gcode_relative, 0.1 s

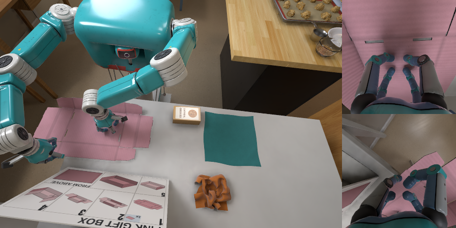R 627 -189 804, 0 0 -100, -100 0 0, 6, tips 0 0 123, 19 0 91, 0 20 91, -19 0 91. L 458 -14 775, 1 0 -100, 71 71 0, 30, tips 0 22 123, 22 0 123, 0 -22 123, -21 0 123. Base. Camera 726 267 1488, -47 -1 -88, -13 99 5

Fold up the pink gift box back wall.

T1 G91 G1 X0.0 Y0.0 Z0.0 A0.0 B0.0 C0.0 S6.2
T2 G91 G1 X0.3 Y-0.4 Z1.9 A0.0 B0.0 C0.0 S33.4
T2 M100 (thumb) 0.0 -4.5 0.1
T2 M100 (index) -17.5 0.0 -1.9
T2 M100 (middle) 0.0 17.7 -1.9
T2 M100 (ring) 4.8 0.0 -0.3
